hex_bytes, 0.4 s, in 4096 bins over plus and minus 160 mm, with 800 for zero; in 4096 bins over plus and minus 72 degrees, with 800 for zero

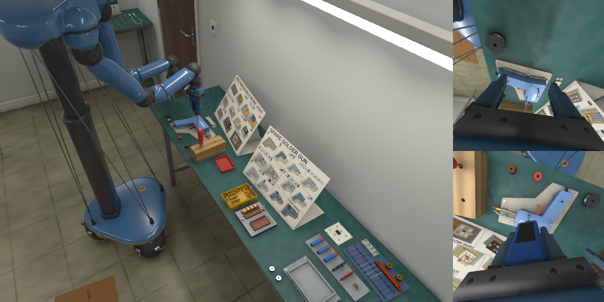R -162 1090 1562, 0 100 0, -85 0 53, 46. L -274 1155 1726, 19 92 -34, 87 0 49, 81. Base. Camera 1289, 1 68 73, 100 -1 0

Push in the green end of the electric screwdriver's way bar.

7FC80F8058008008009D780080080080080080024B800800800
